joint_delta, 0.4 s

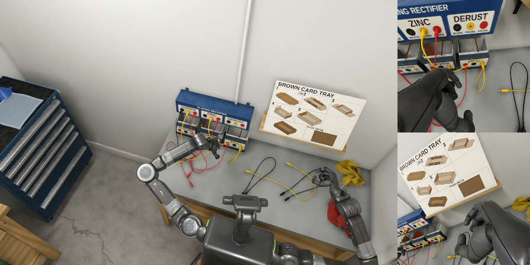R joints 147 89 -97 124 -77 54 -93, 425 -262 370, 31 85 -42, 94 -35 -1, 9, tips 17 29 106, 18 64 108, 6 43 74, -10 40 66, -22 39 59. L joints 122 62 -94 108 96 -71 73, 504 215 203, -11 -50 -86, -94 -23 26, 33, tips 15 -13 109, 15 -80 111, 6 -44 74, -10 -40 66, -22 -39 60. Torso joints 197. Base. Camera -366 38 1602, 56 19 -81, 31 -95 -1

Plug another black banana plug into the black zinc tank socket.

R501499501499501501500500t500500500i500500500m500500500r500500500l500500500 L448483511484611565215500t500500500i500500500m500500500r500500500l500500500 B500500500
